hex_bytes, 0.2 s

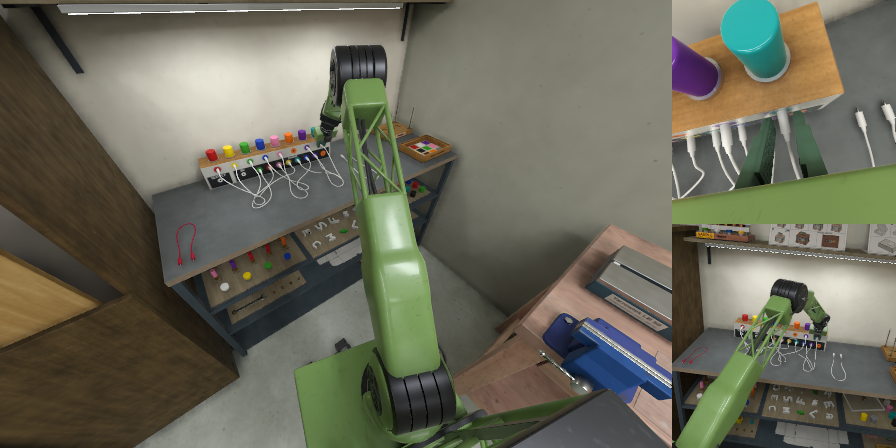R -84 556 1157, -27 84 47, 87 0 49, 24. Base. Camera 648, 0 71 71, 100 0 0

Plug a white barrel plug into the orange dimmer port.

80080D72D7EA7FC813C5A800800800
